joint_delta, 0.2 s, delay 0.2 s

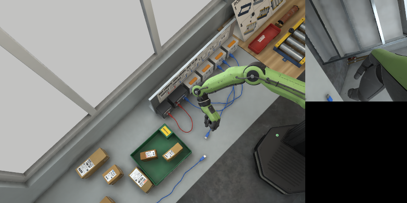R joints -46 91 55 82 14, 349 -557 190, 57 18 -80, 2 97 23, 14, tips 15 27 125, 15 68 126, 6 43 74, -10 40 66. Torso joints 757. Base. Camera 681 -411 1621, -17 -32 -93, -62 77 -15

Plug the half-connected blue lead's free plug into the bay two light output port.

R503503496508505500i500500500m500500500r500500500 T452 B500500500
